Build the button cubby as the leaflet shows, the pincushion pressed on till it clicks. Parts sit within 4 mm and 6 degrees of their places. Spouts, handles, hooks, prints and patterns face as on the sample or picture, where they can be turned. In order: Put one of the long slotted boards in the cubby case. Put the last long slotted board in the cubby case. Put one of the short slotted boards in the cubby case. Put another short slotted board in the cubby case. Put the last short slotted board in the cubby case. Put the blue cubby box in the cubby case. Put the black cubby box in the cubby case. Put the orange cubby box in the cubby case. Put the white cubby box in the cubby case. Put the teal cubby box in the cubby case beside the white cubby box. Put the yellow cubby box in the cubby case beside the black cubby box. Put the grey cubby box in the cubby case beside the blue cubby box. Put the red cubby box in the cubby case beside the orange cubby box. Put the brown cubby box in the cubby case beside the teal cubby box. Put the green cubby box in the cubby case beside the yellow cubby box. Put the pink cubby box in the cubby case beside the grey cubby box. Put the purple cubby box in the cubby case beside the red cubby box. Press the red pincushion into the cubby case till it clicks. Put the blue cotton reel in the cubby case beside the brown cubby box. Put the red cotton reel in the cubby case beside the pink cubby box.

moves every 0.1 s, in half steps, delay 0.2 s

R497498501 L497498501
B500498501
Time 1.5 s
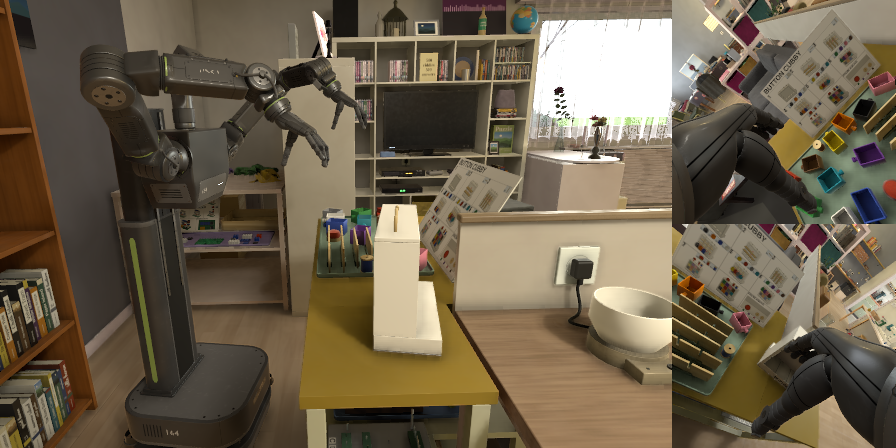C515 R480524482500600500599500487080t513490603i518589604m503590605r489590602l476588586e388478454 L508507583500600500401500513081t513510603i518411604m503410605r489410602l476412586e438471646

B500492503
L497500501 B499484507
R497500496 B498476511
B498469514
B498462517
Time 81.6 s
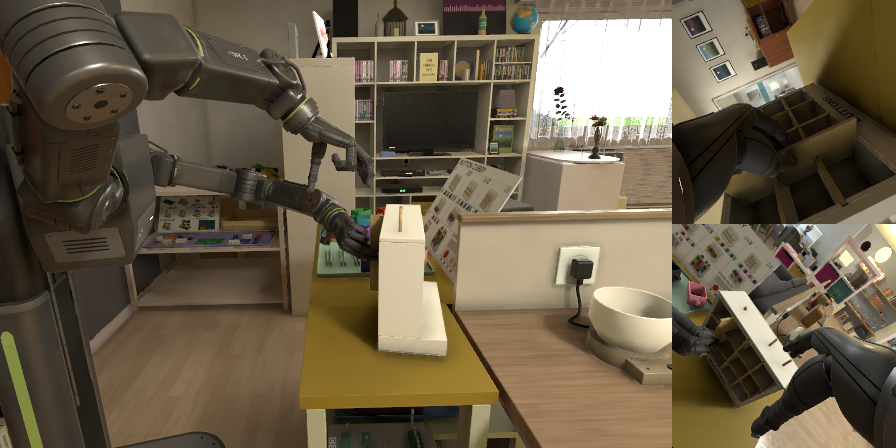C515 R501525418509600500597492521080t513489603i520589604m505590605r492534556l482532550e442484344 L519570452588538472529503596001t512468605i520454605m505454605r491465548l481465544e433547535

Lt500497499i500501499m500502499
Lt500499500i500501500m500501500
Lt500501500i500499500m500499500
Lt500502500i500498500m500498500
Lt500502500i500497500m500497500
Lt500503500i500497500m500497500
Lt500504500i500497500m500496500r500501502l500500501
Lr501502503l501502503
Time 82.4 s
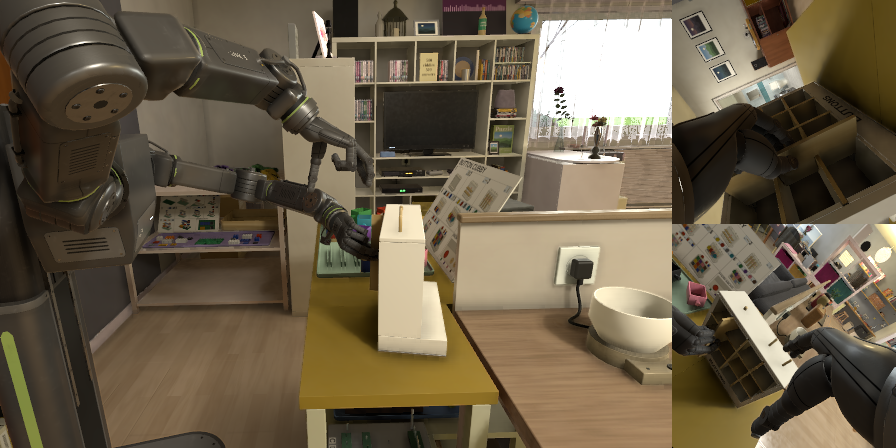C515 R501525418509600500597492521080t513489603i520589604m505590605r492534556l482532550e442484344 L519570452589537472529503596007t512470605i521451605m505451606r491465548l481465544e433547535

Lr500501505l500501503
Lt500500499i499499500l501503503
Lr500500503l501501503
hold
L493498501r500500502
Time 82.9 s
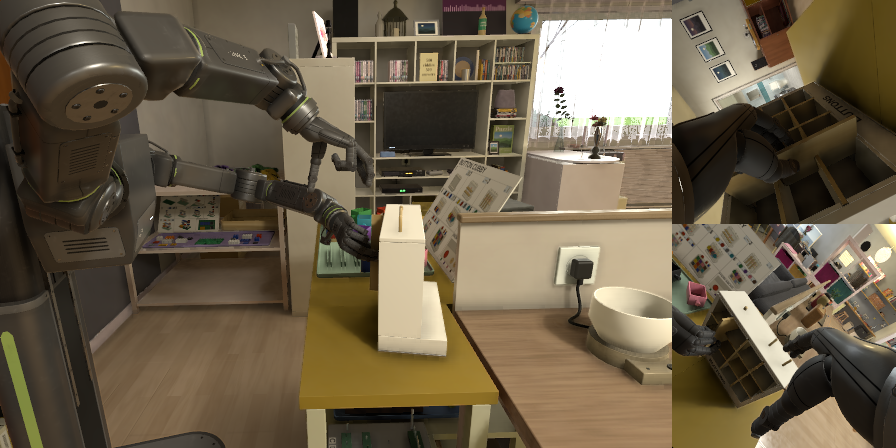C515 R501525418509600500597492521080t513489603i520589604m505590605r492534556l482532550e442484344 L519570452589537472529503596012t512473604i520448605m505448606r492466554l482468548e433547535

L485498503l500500501
L473498504l500500501
L460498506
L462498500500498504500
L473494488500494509500
L492494482499494511500
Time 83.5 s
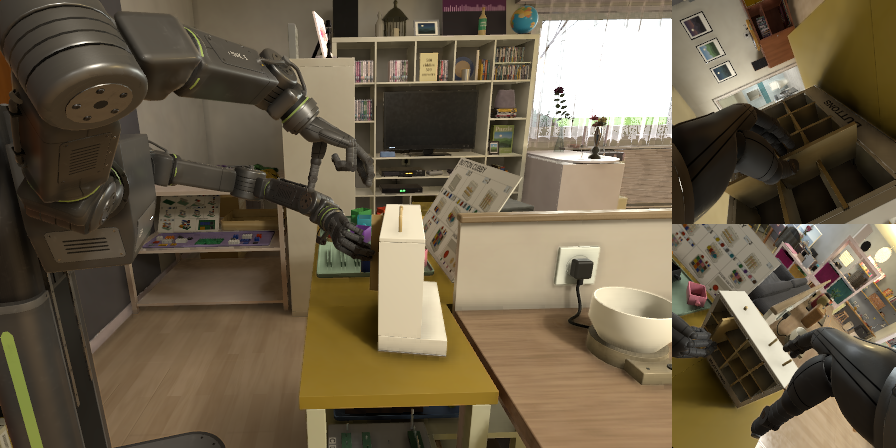C515 R501525418508600500597492521080t513489603i520589604m505590605r492534556l482532550e442484344 L516570452589537472529502596012t512473604i520448605m505448606r492466555l482467550e432545538

L510494481
L525498488500498504500
L534498491
L535500494
L528500495t500500501
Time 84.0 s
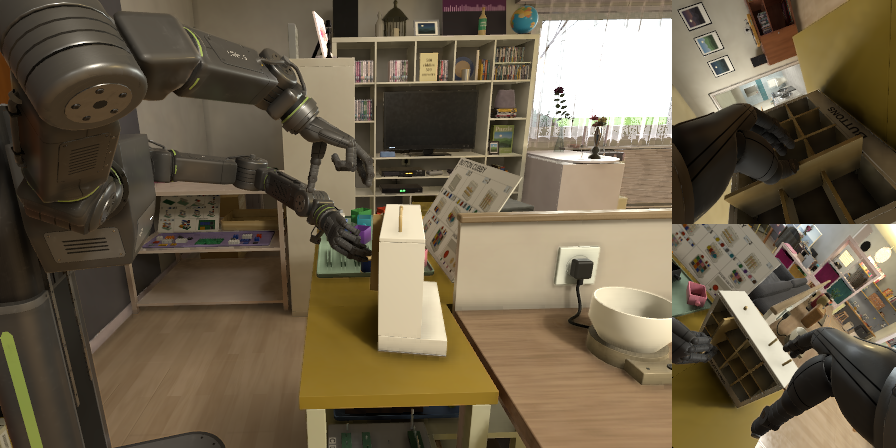C515 R501525418509600500597492521080t513489603i520589604m505590605r492534556l482532550e442484344 L515569450587542475526504597012t512473604i520448605m505448606r492466555l482467550e434538537

L515498497
L505498498
Lt499500500
hold
hold
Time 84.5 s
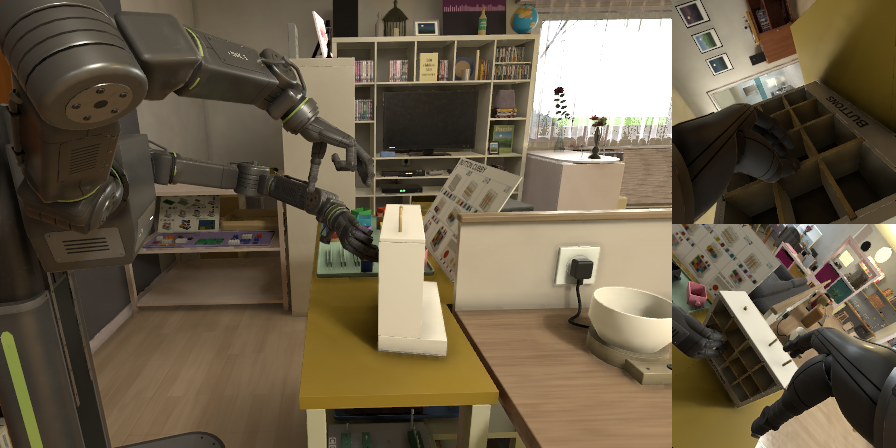C515 R501525418509600500597492521080t513489603i520589604m505590605r492534556l482532550e442484344 L521569449587542475525504597012t513473605i520448605m505448606r492466555l482467550e436542533

L492494502i500501500m500501500
L483488511499498502500t499499500
L472484535494492506500
L465486561490486510500e472456556
L464494592486478517500e456468569
L467502612483472523500e439492576
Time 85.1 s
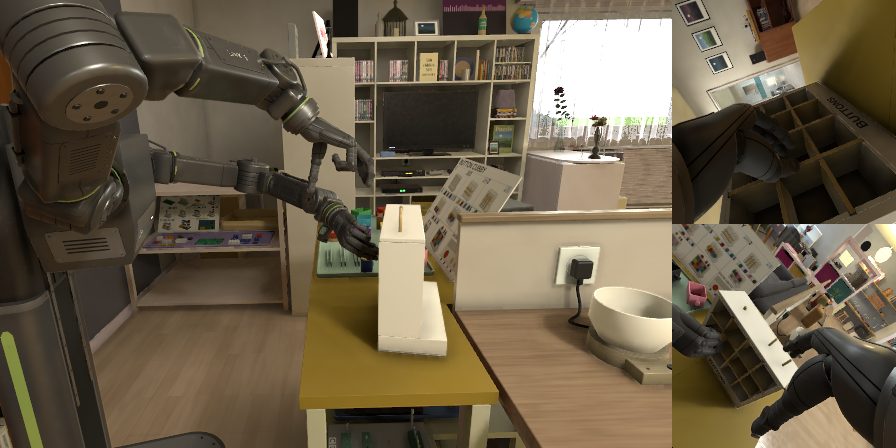C515 R501525418508600500597492521080t513489603i520589604m505590605r492534556l482532550e442484344 L519568451587543476524505597011t512473605i520449605m505449606r492466555l482467550e435539536

L469508624481470526500
L469510629479468527500
L469510629480468525500
L469510629480468525500
L472512628481468526500
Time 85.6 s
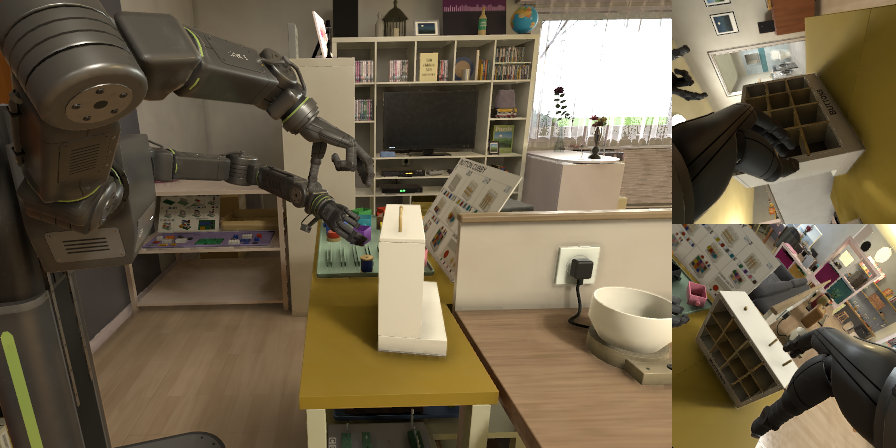C515 R501525418508600500597492521080t513489603i520589604m505590605r492534556l482532550e442484344 L511569478582557488499522598011t512472605i520449605m505449606r492466555l482467550e419536555

L474512629480468528500
L474510629480466528500
L473510631481466526500e435494533
L473510631480468525500e439490529
L473512631480468525500e445496523
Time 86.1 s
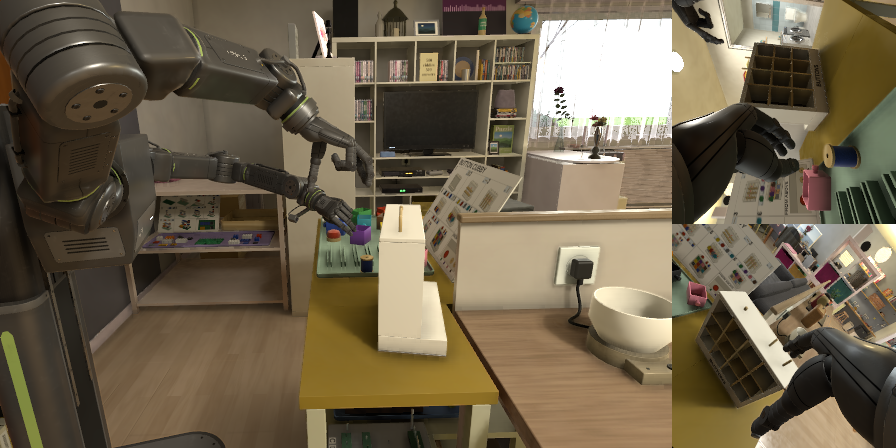C515 R501525418509600500597492521080t513489603i520589604m505590605r492534556l482532550e442484344 L506572504571570497472532591011t512472605i520449605m505449606r492466555l482467550e406536563

L475510632480468525500e449498518
L475510632481468526500
L475510632481468526500
L474512629481468526500
L474510629481466526500
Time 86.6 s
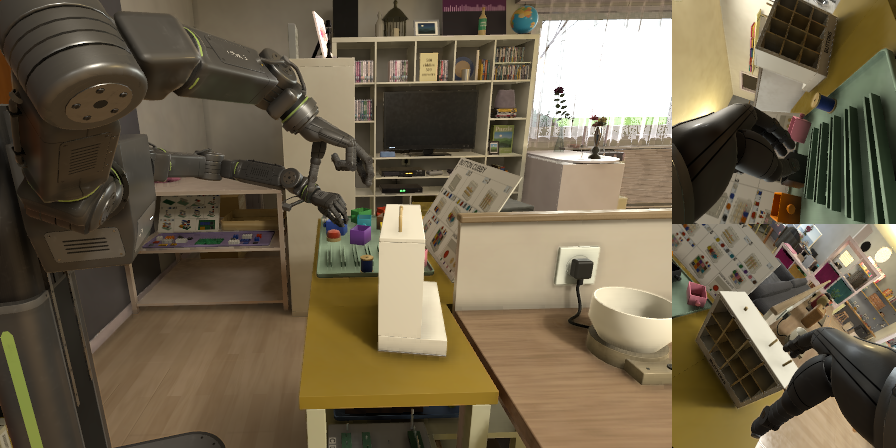C515 R501525419509600500597492521080t513489603i520589604m505590605r492534556l482532550e442484344 L500575534556583501445537575011t512472605i520449605m505449606r492466555l482467550e393535569

L473512631481466526500e486490504
L475512632481466526500e499490502
L475512632481468526500e510494499
L477510628481468526500e519500494
L477508619482470525500e527498492
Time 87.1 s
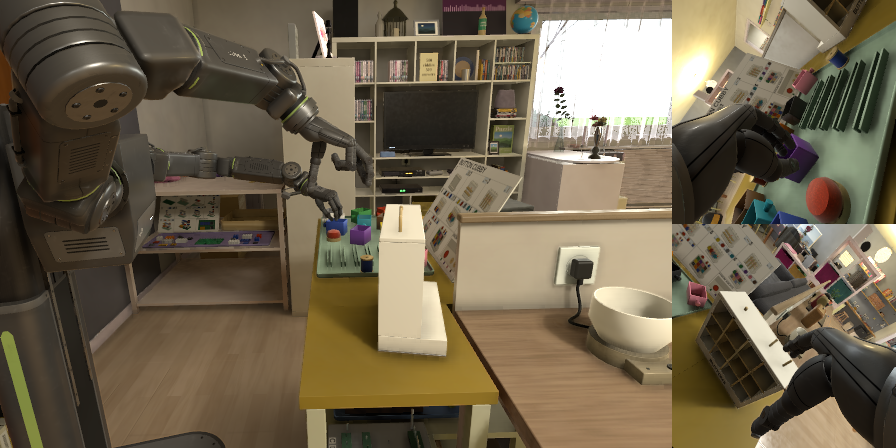C515 R501525419509600500597492521080t513489603i520589604m505590605r492534556l482532550e442484344 L494579563538593499421532552011t512472605i520449605m505449606r492466555l482467550e388534570

L481508594488476518500
L486506565491484513500
L494502533496490507500
hold
L499498502
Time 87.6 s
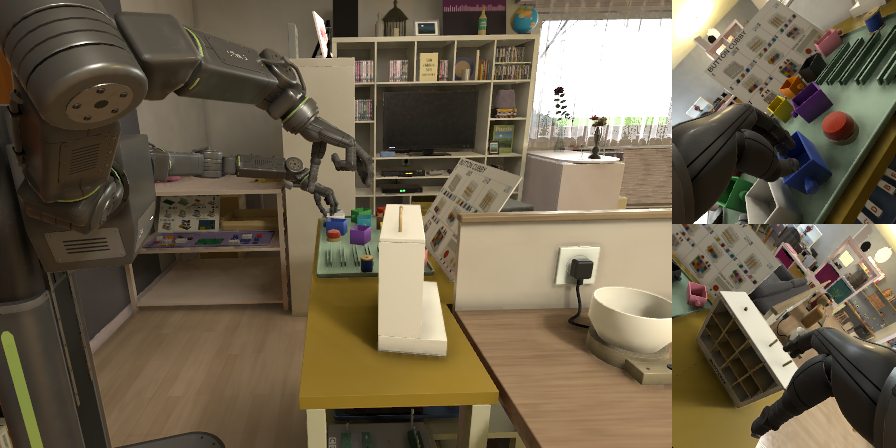C515 R501525419509600500597492521080t513489603i520589604m505590605r492534556l482532550e442484344 L490581587523597493408524532011t512472605i520449605m505449606r492466555l482467550e393534569

hold
hold
L497504496
L497512496
L497522496
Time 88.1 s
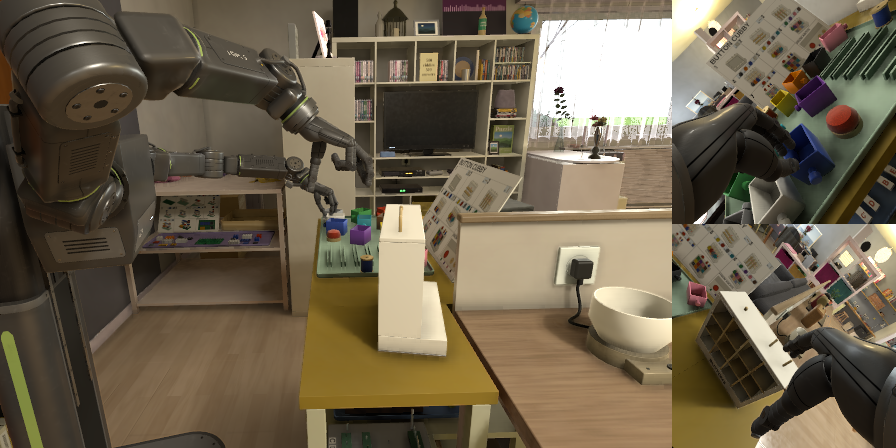C515 R501525419509600500597492521080t513489603i520589604m505590605r492534556l482532550e442484344 L489581589521597493407522529011t512472605i520449605m505449606r492466555l482467550e394534568

L498528495
L497528496
L497522496
L498512499
hold
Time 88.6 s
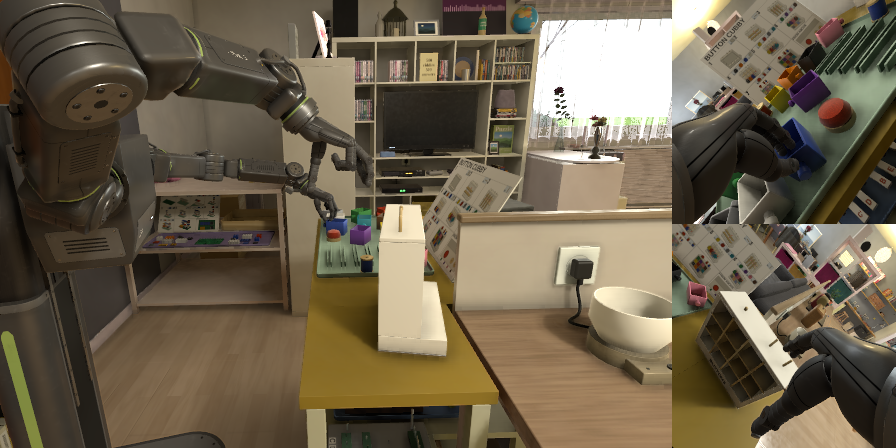C515 R501525419509600500597492521080t513489603i520589604m505590605r492534556l482532550e442484344 L489587589521597493407522529011t512472605i520449605m505449606r492466555l482467550e394536568

Lt501501500
Lt500497500i500502500m500504500
Lt500495500i500505500m500506500
Lt500495500
L499500497501500498500t500495500i500505500m500506499
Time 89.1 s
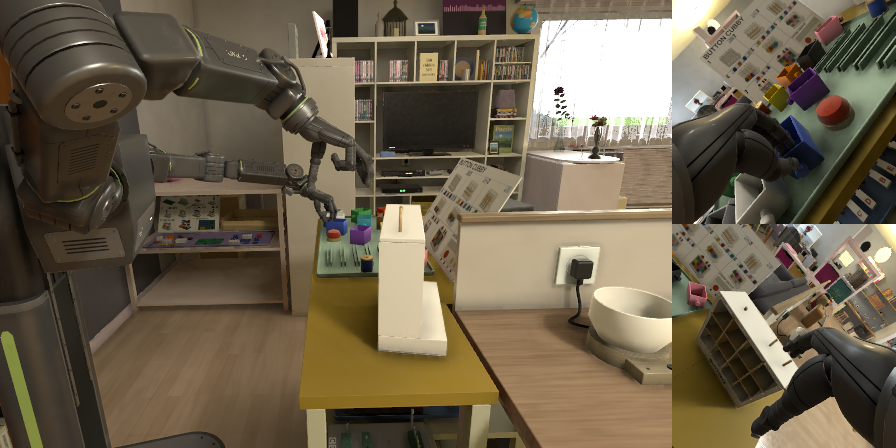C515 R501525419509600500597492521080t513489603i520589604m505590605r492534556l482532550e442484344 L489588589521597493407522529008t512471605i520450605m505451606r492466555l482467550e394537568

Lt500495500i500505500
Lt500497499i500501500m500502499
Lt501491496i499503498m500504497r500500499l500500499
Lt502486494i499505497m500506496r500500497l500500498
L498498499i499506497l501500498
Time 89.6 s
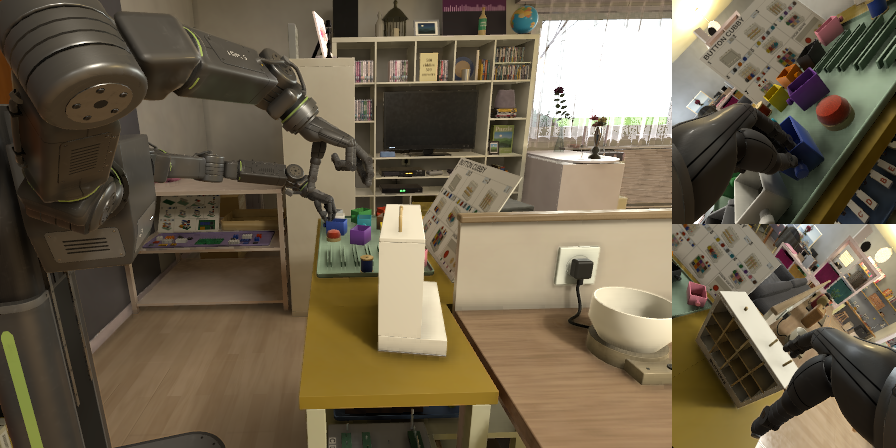C515 R501525419509600500597492521080t513489603i520589604m505590605r492534556l482532550e442484344 L489588589522597494407523529000t512467605i520454606m505455606r492466555l482467550e394537568

Lm499507497l501500498
Lr500500498l501499498
L498488499r500500498
L497474496r500500498l500500498
L499456490
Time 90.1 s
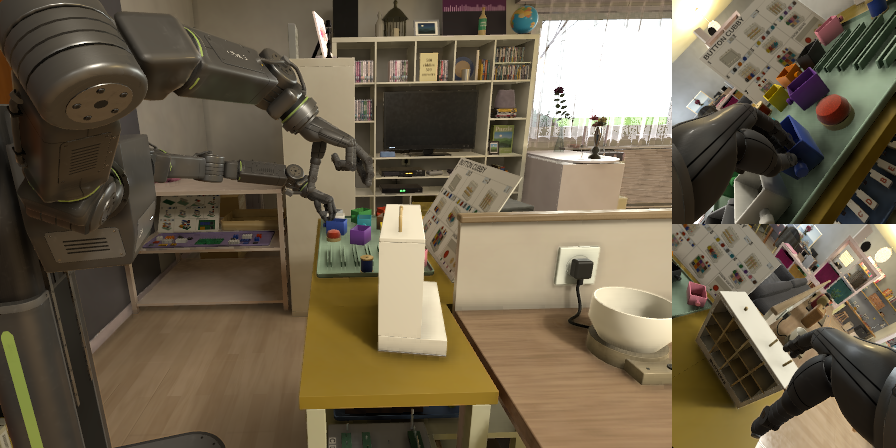C515 R501525419509600500597492521080t513489603i520589604m505590605r492534556l482532550e442484344 L489588589522597494407523529000t513466604i520455605m505455606r492466552l483467546e394537568

L499442477r500500498l500500498
L501436451500498500500
L505440423e474464511
L506446396500498500500r500499498l500499499
L507452381500498500500
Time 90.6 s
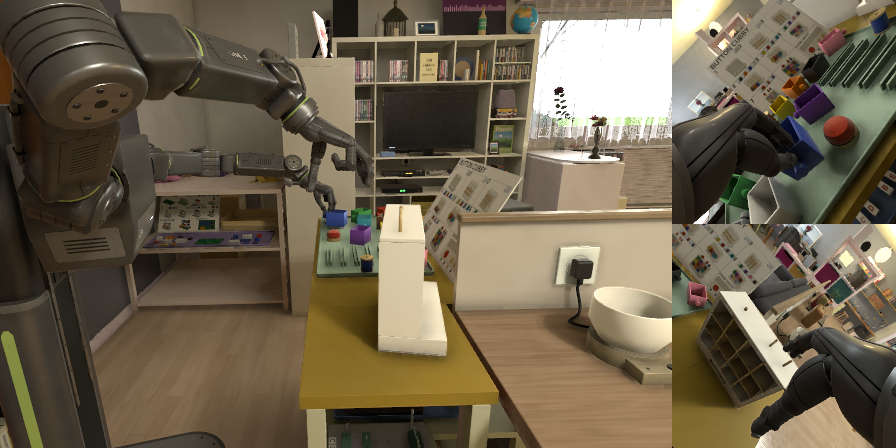C515 R501525419509600500597492521080t513489603i520589604m505590605r492534556l482532550e442484344 L489578584522597494407523529000t513466604i520455605m505455606r492466549l482467544e391533570

L506456374500496500500
L508458370
L508462370498498499500
L509466369498498499500e522480498
L509472369498496499500e532478492
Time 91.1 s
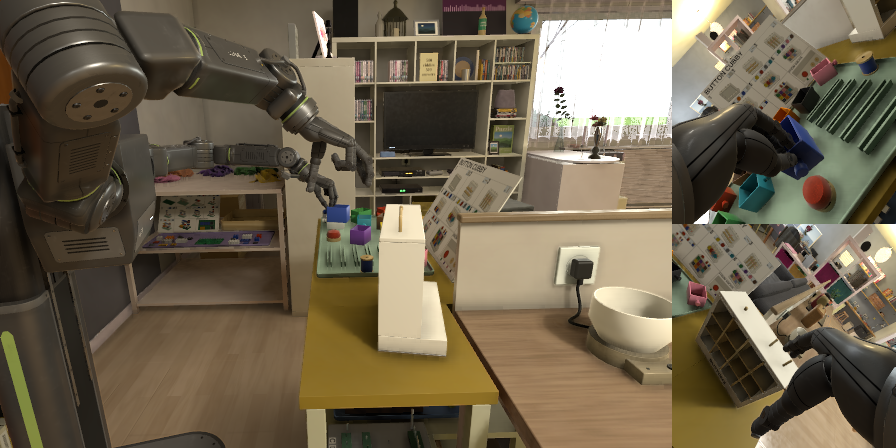C515 R501525419509600500597492521080t513489603i520589604m505590605r492534556l482532550e442484344 L491567555522597495406522527000t513466604i520455605m505455606r492465548l482466543e386526571

L508478366
L508482366497496501500
L508484366
L507488368500496500500
L507492368
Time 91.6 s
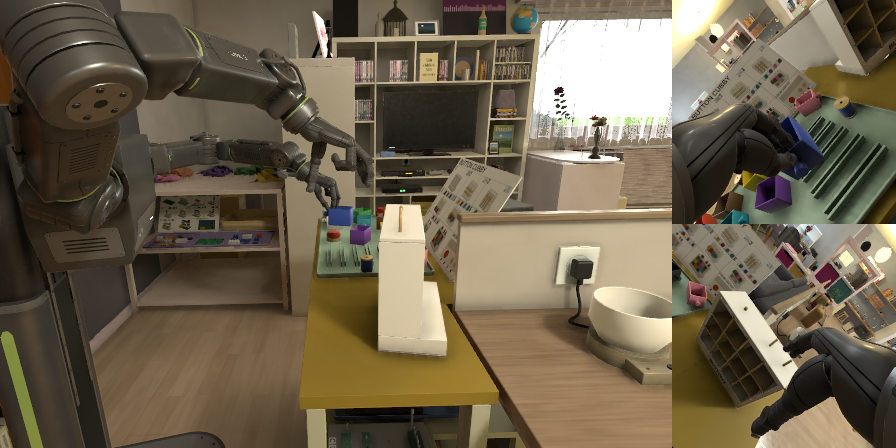C515 R501525419509600500597492521080t513489603i520589604m505590605r492534556l482532550e442484344 L494562526522597495406522524000t513466604i520455605m505455606r492465548l482466543e396522568

L508498366498496499500e582498462
L508504366e585500455
L507510368498496499500e591506445
L507512368e589512439
L507514368498496499500e590512430
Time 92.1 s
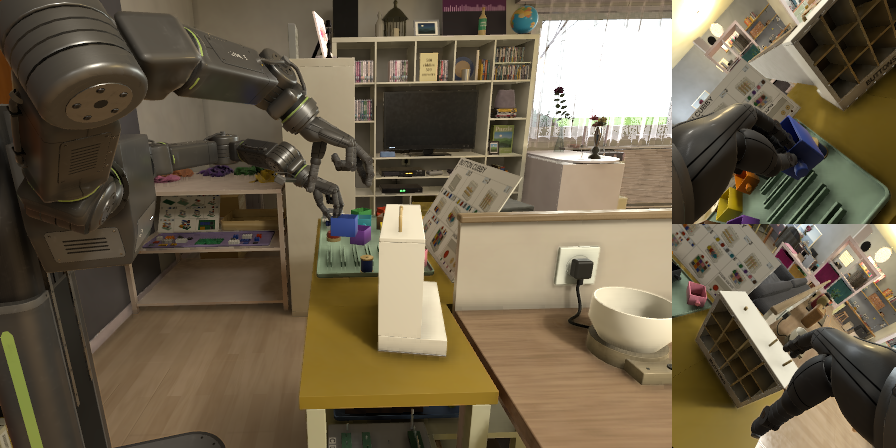C515 R501525418509600500597492521080t513489603i520589604m505590605r492534556l482532550e442484344 L495562499522597496405522522000t513466604i520455605m505455606r492465548l482466543e409522562

L507518368e591512419
L507524370500496500500
L507530372
L506534374
L506538374499498497500e563526395
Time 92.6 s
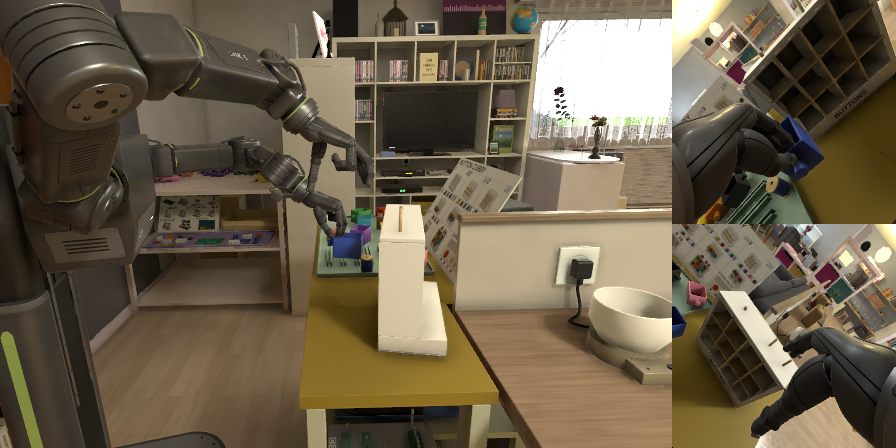C515 R501525418509600500597492521080t513489603i520589604m505590605r492534556l482532550e442484344 L498568467522598496404522519000t513466604i520455605m505455606r492465548l482466543e433526542

L505540376499496497500
L508540379
L512534393
L515528413500498500500
L516518445
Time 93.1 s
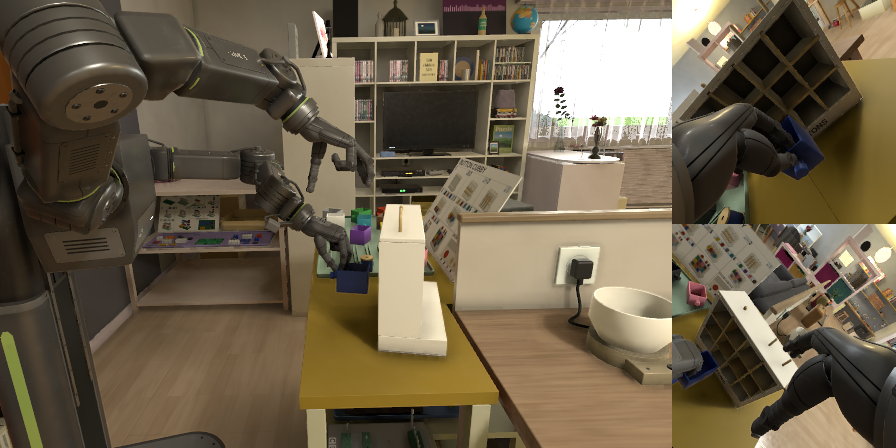C515 R501525418509600500597492521080t513489603i520589604m505590605r492534556l482532550e442484344 L499576442522597497404523517000t513466604i520455605m505455606r492465548l482466543e443531522

L514508474t501487495i498507497r500499499l500499499
L508502493
hold
L500498500
hold
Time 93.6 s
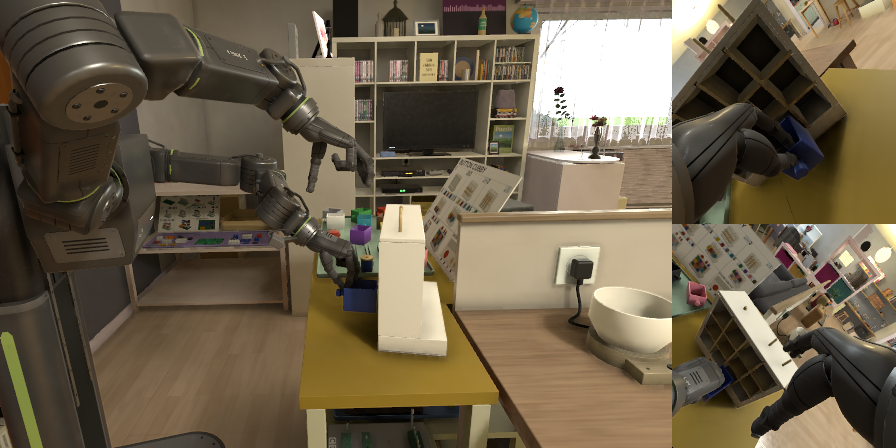C515 R501525418509600500597492521080t513489603i520589604m505590605r492534556l482532550e442484344 L503579432522598497404522516000t513466604i520455605m505455606r492465547l482465543e446534509

hold
L501498503501502498500
L505498503502504496500
L512498504
L515498501e502492492
L515498501501502498500
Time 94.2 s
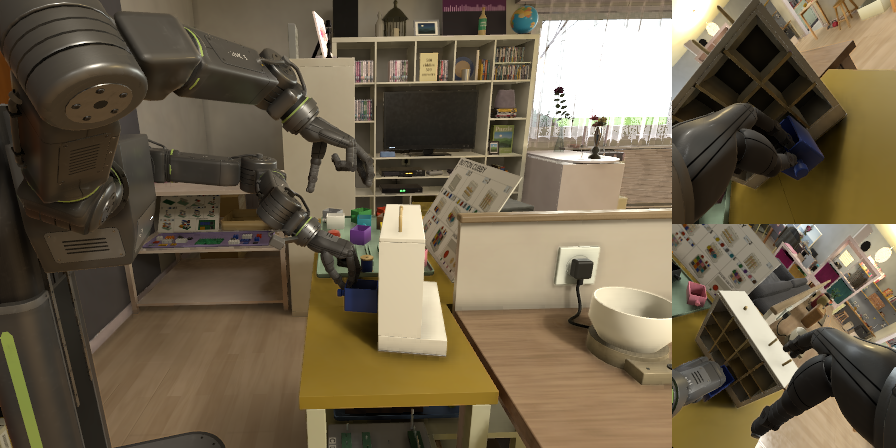C515 R501525418509600500597492521080t513489603i520589604m505590605r492534556l482532550e442484344 L503579432523597497404523517000t512466604i520455605m505455606r492465547l482465543e446534509

L512498499
hold
hold
hold
hold
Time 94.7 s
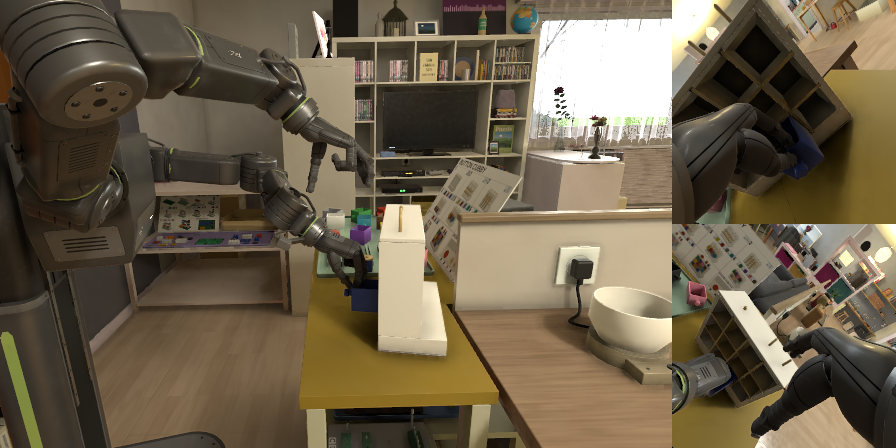C515 R501525418508600500597492521080t513489603i520589604m505590605r492534556l482532550e442483344 L507579432524597498405524519000t512466604i520455605m505455606r492465547l482465543e446533508

hold
hold
L496498503
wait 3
Re499510502 L505498498e501514494
L515498497500500496500e501522489
L530500496501498482500e498538487
L537500495498498470500e493550487
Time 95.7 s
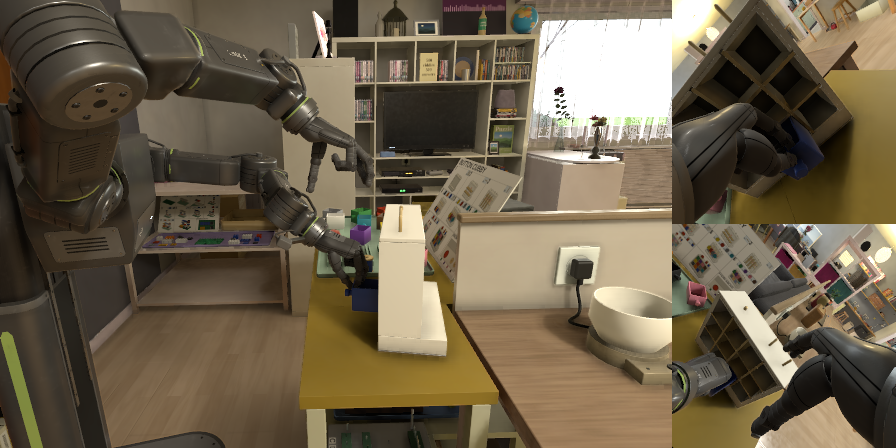C515 R501525418509600500597492521080t513489603i520589604m505590605r492534556l482532550e442484344 L508579432524597498405524519000t512466604i520455605m505455606r492465547l482465543e446535508

L532500495495500463500e490556493
L524500497495500463500t501490496i499505498m500505497r500499500e488548501
L511498501490498467500t500497499i500502499m500502499r500499500
L504496502487496473500t500501500i500499500m500500499r500501500
L496492503486498475500t500502500i500499500m500499500r500501500
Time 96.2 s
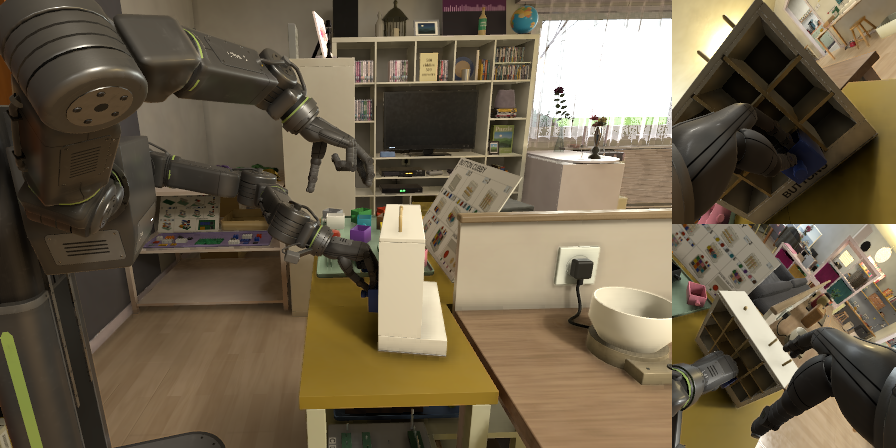C515 R501525418509600500597492521080t513489603i520589604m505590605r492534556l482532550e442484344 L515579431546588495413546517000t512466604i520454605m505454606r492464547l482465542e444545507

L496490503491498475500t500502500i500498500m500499499
L495486502495500479500t500502500m500499500
L495486502498500487500
L487488502
L478492504m500499500r500500501l500501501
